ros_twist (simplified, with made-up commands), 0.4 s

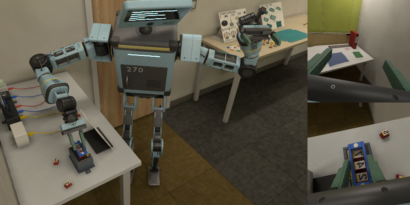R 552 -266 103, 54 36 -76, 61 -79 6, 35. L 393 499 612, 99 8 -7, 7 -100 -5, 110. Camera 1394 81 994, -81 -1 -58, -5 100 5

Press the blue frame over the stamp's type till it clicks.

right_twist: {linear: {x: -0.001, y: 0.000, z: -0.017}, angular: {x: -0.06, y: -0.06, z: 0.00}}
right_gripper: {position: 0.000}
left_twist: {linear: {x: 0.000, y: 0.000, z: 0.000}, angular: {x: 0.00, y: 0.00, z: 0.00}}
left_gripper: {position: 0.110}
